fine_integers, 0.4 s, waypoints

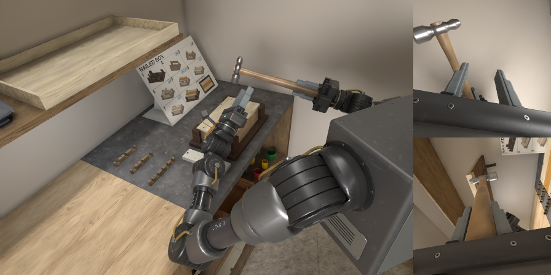R 554 -75 1065, 61 76 25, 17 18 -97, 31. L 559 125 1101, 41 -72 55, -82 -3 57, 46. Base. Camera -197 508 1589, 75 -23 -62, -36 -93 -9
55368,-7465,106483,-12746,4325,-5919,3148,55873,12479,110136,10436,-1548,12214,4608,0,0,0

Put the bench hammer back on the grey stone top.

52646,-12462,108669,-12886,2187,-3377,0,50166,11859,113001,6127,-4933,13639,4608,-5,0,-1
